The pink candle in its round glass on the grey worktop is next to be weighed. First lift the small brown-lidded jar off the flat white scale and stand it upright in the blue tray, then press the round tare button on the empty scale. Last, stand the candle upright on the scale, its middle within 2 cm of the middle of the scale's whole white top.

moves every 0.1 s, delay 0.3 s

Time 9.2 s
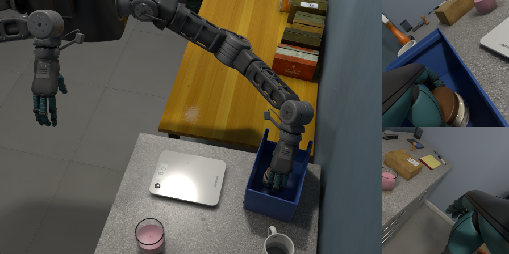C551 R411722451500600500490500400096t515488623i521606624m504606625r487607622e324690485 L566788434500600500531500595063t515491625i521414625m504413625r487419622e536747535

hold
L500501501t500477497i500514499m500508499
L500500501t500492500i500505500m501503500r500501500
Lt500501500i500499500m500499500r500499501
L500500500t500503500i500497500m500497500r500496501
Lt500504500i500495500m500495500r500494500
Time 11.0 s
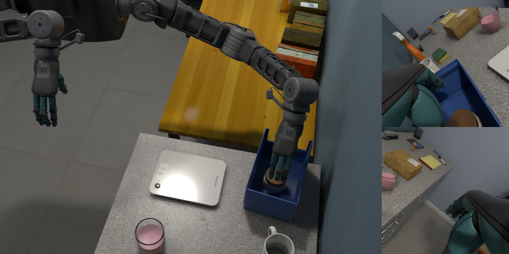C551 R411722451500600500490500400096t515488623i521606624m504606625r487607622e324690485 L562758432500600499529501596096t515509624i521397625m504397625r487397622e540738534

L446499491493488500500
L445500491493488500500
L445500490493488501500
L445500490492488501500
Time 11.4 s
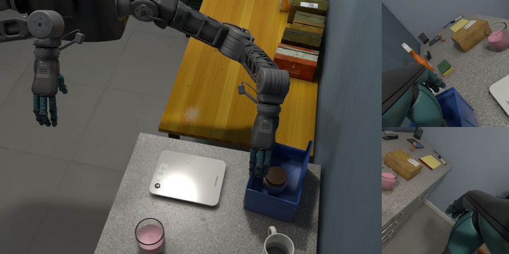C551 R411722451500600500490500400096t515488623i521606624m504606625r487607622e324690485 L541754429501600491514509599096t515509624i521397625m504397625r487397622e538743538

L445501490492488500500
L445501490493488500500
L445500490493488501500
L445501490493488501500
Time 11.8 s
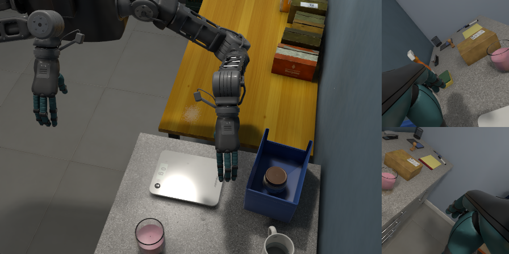C551 R411722451500600500490500400096t515488623i521606624m504606625r487607622e324690485 L517754424504598480496520598096t515509624i521397625m504397625r487397622e536748537

L446505491493488500500
L450509491494489500500
L459520493495493500500
L470531494497496500500
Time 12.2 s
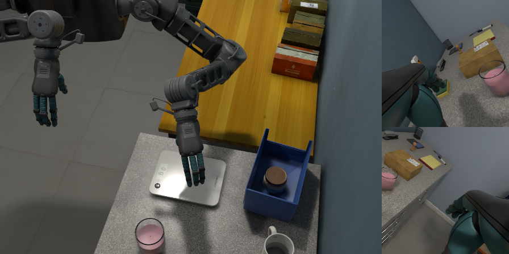C551 R411722451500600500490500400096t515488623i521606624m504606625r487607622e324690485 L493754419508595471478530593096t515509624i521397625m504397625r487397622e530752526

L484542497499498500500
L494547499
L499541500
L500528500
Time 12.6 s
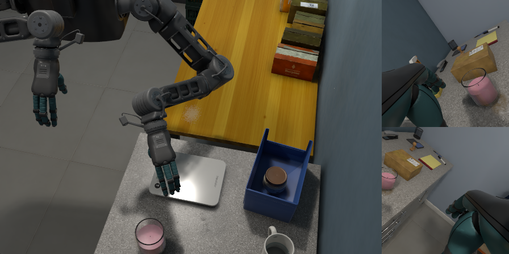C551 R411722451500600500490500400096t515488623i521606624m504606625r487607622e324690485 L479767416511594467471534589096t515509624i521397625m504397625r487397622e521761522

L500514500
hold
hold
hold
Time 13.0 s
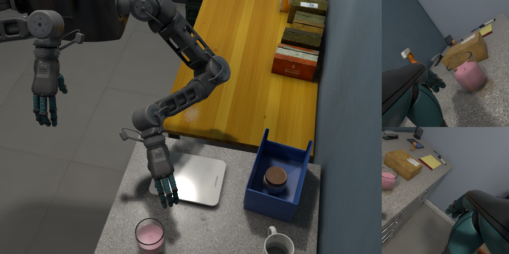C551 R411722451500600500490500400096t515488623i521606624m504606625r487607622e324690485 L479780417510594467471534589096t515509624i521397625m504397625r487397622e520765526

L499505501
L498509501
L498510501
L499508500
L500507499
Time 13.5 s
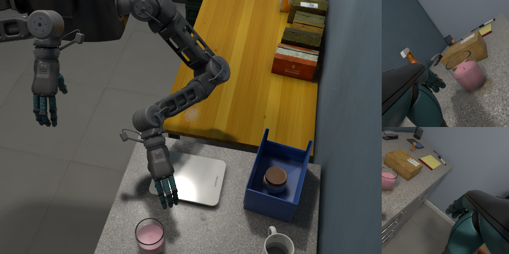C551 R411722451500600500490500400096t515488623i521606624m504606625r487607622e324690485 L479781417510594467471534589096t515509624i521397625m504397625r487397622e519765527

L500506500
L500504500
hold
hold
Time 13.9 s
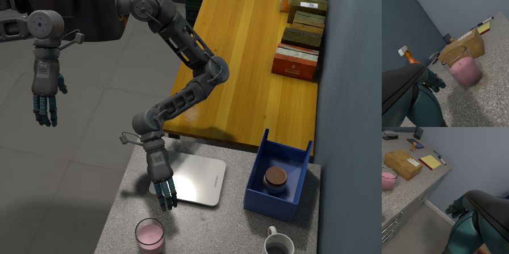C551 R411722451500600500490500400096t515488623i521606624m504606625r487607622e324690485 L478784417510594467471534589096t515510624i521397625m504397625r487397622e519766528

L500494500
L500483499
L499471493
L498466486500500500500e496492477
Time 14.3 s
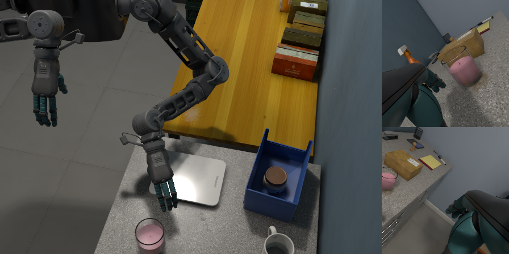C551 R411722451500600500490500400096t515488623i521606624m504606625r487607622e324690485 L478784417510594468471533590096t515509624i521397625m504397625r487397622e519766527

L495469475505500502500e489491464
L494475466510500504500
L492481458513500504500
L491487455514500504500
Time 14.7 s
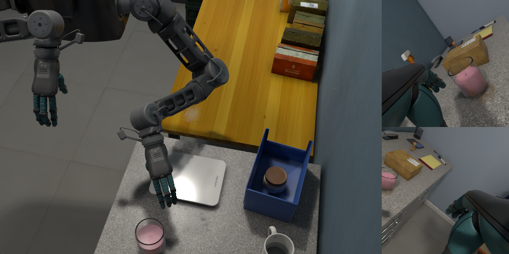C551 R411722451500600500490500400096t515488623i521606624m504606625r487607622e324690485 L478772412510594469471533590096t515509624i521397625m504397625r487397622e517763517

L491491457513500504500
L493493461511500504500
L494495470508500503500
L496496480506500502500
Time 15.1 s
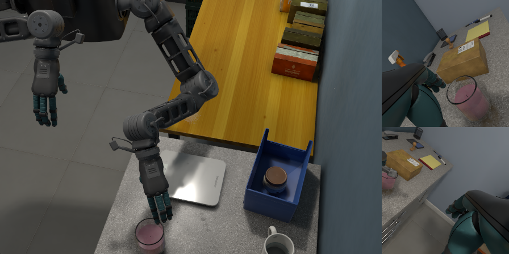C551 R411722451500600500490500400096t515488623i521606624m504606625r487607622e324690485 L474765395504599488469513594096t515509624i521397625m504397625r487397622e503756495

L498499491
L500500497
hold
hold
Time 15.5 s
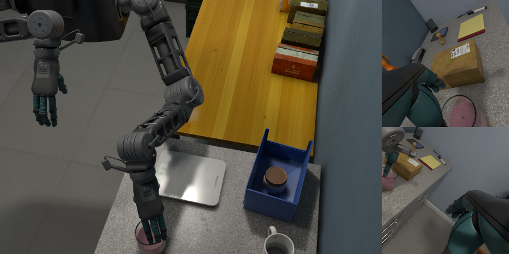C551 R411722451500600500490500400096t515488623i521606624m504606625r487607622e324690485 L472763383500600500469500595096t515509624i521397625m504397625r487397622e495749485

L500509499t500501500i500499500m500499500r500498500
L500519499
L500527500t500501500
L500529500t500492501i500504500m500506500r500506500
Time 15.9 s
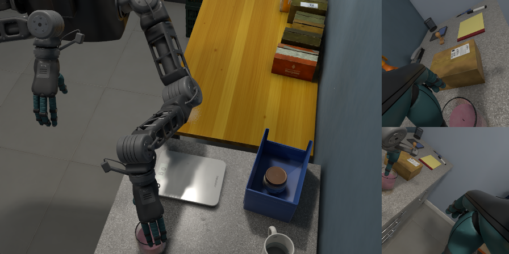C551 R411722451500600500490500400096t515488623i521606624m504606625r487607622e324690485 L472763383500600500469500595096t515509624i521397625m504397625r487397622e495749486

L500525500t500486501i500510500m500511500r500512500
L500519500m500511500r500512500
L500510500t500490500i500506499m500512500r500511500
L500504500t500501500i500507499m500511500r500511500
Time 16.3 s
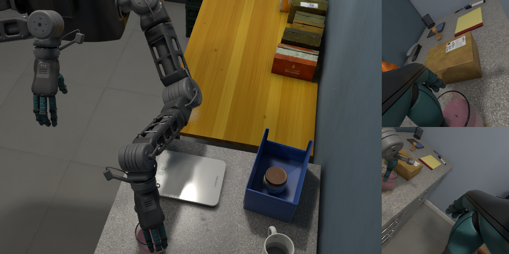C551 R411722451500600500490500400096t515488623i521606624m504606625r487607622e324690485 L472774383500600500469500595091t515506625i521401626m504399625r487398622e495754488

Lt500494501i499502501m500501500r500503500
Lt501478500i499509501m500503500r500499500
Lt502461496i499515501m500505499
Lt502460495i500519500m501509499
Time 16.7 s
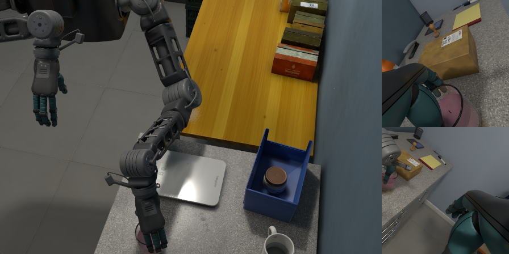C551 R411722451500600500490500400096t515488623i521606624m504606625r487607622e324690485 L472778383500600500469500595075t515500624i521409626m504410626r487413622e495754489

Lt502462494i500521499m501511498r500501500
L501499499m501513499
L500491500
L500482500
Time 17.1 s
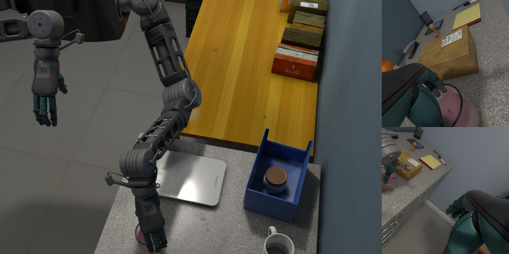C551 R411722451500600500490500400096t515488623i521606624m504606625r487607622e324690485 L472778383500600500469500595072t515495625i521408626m504408625r487411622e495755489

L500472499
L501469498
L500479499
L500492500
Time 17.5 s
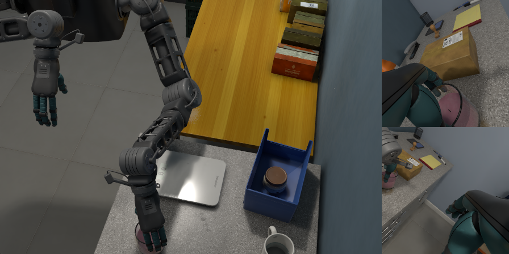C551 R411722451500600500490500400096t515488623i521606624m504606625r487607622e324690485 L472774383500600500469500595071t515494625i522408626m504407625r487412622e495753487

hold
hold
L504498508
L509498519e518506513
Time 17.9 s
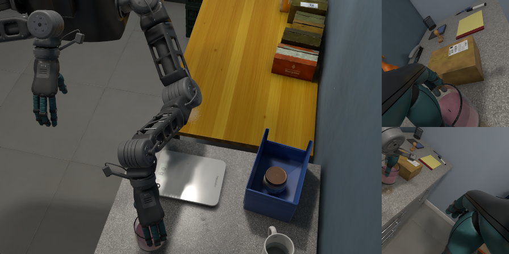C551 R411722451500600500490500400096t515488623i521606624m504606625r487607622e324690485 L472767383500600500469500595071t515494625i522408626m504407625r487412622e495751486

L516499531
L521498540
L523498545
L523498547t502465494i498523499
